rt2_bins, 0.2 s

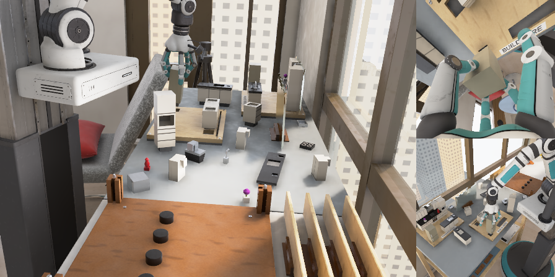R 196 434 160, -13 6 -99, -95 -28 10, 52, tips 0 -34 146, 89 -29 145, 20 27 146, -20 28 146, -89 -29 145. Base. Camera 851 -969 518, -32 87 -37, 93 36 4

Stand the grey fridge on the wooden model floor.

0 128 128 126 128 128 128 195 128 128 128 128 128 128 128 128 128 128 128 128 128 128 128 128 128 128
